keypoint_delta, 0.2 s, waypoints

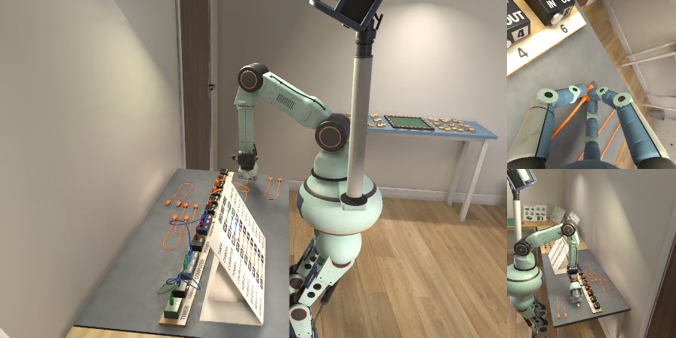R 9 797 1689, 6 70 72, 93 -30 21, 7, tips 0 -16 146, 3 1 144, -12 8 146. Base. Camera 843, 2 41 91, 100 -4 0

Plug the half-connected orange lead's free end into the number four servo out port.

R494463522480530457467539461t500504498i500500500m505495496 B500500500
